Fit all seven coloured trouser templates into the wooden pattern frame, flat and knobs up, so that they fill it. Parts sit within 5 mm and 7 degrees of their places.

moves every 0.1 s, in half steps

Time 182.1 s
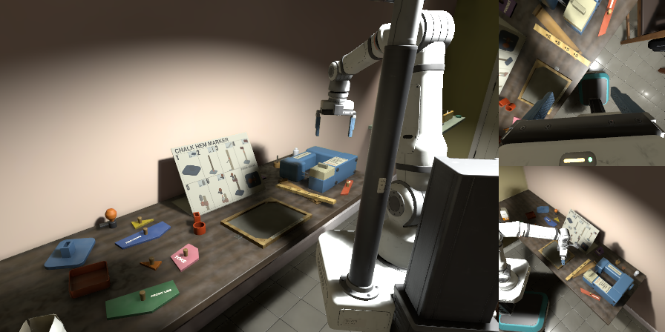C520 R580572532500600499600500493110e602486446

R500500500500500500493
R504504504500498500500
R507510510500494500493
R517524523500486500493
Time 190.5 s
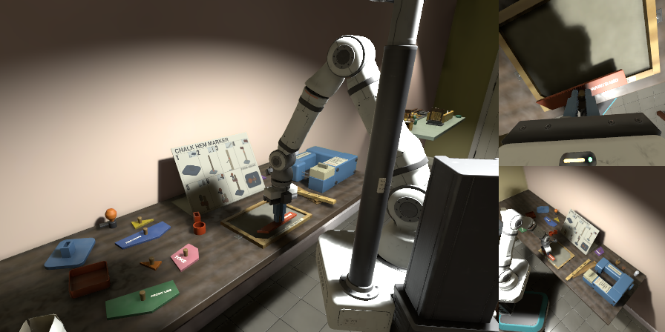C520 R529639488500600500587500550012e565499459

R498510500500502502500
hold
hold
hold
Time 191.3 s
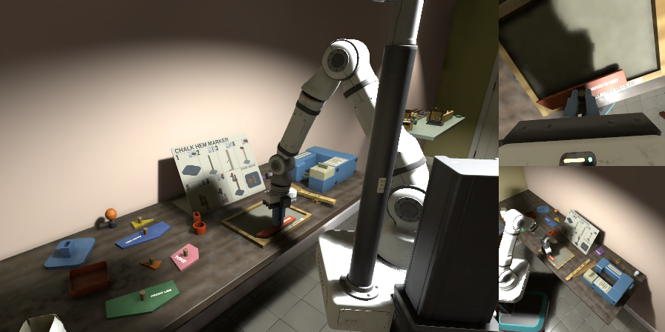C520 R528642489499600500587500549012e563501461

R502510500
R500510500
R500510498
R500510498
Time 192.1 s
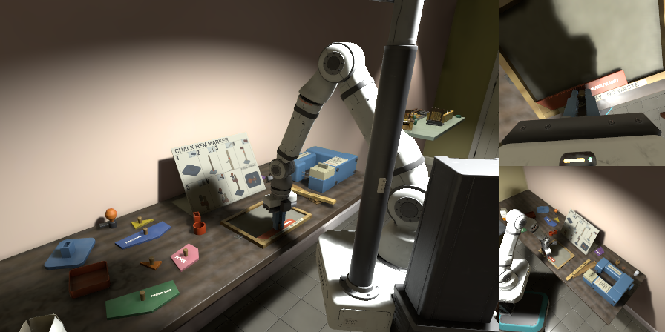C520 R529645488499600501587500549012e561503463

hold
hold
hold
hold
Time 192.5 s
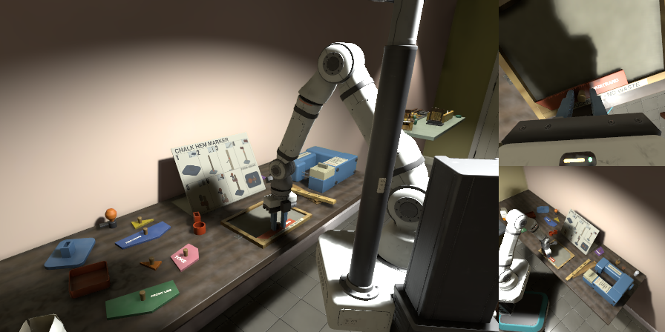C520 R529646488499600500587500549029e561503463

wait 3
R500488500
R498476498
R494460494
R487450487
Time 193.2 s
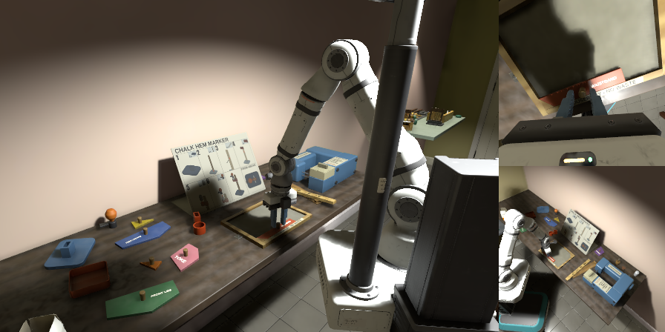C520 R528641488499600500587500549029e563500460

R464452468
R441464446
R422476429
R416484425500498500500
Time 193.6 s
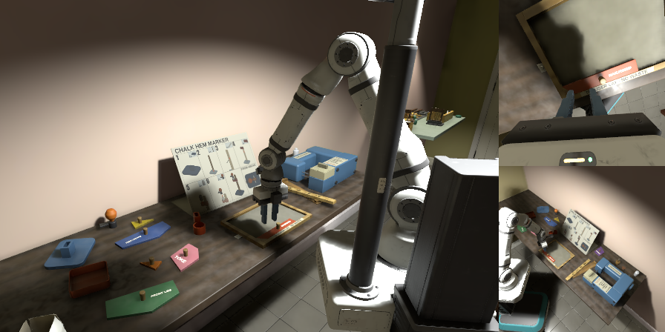C520 R517633478500600501587500549029e563497451

R413490423
R413494421498498500500
R411496420
R411498420
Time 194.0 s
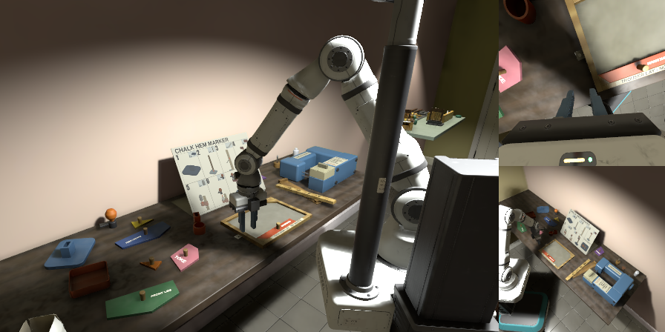C520 R499632462500600501587499550029e555500443

R413500421
R413500421498498500500
R413502421
R411502420
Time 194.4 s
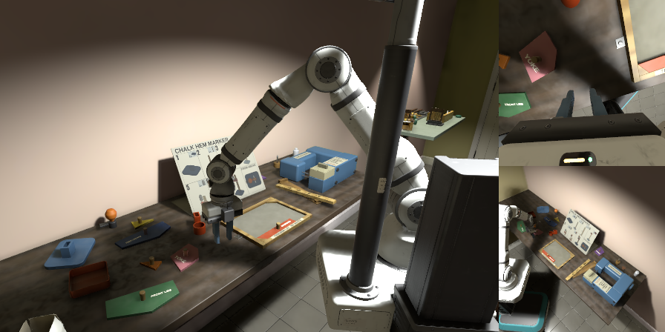C520 R481632446501600500586499551029e545506436

R413502421500498502500
R413502421
R413504423
R413506423
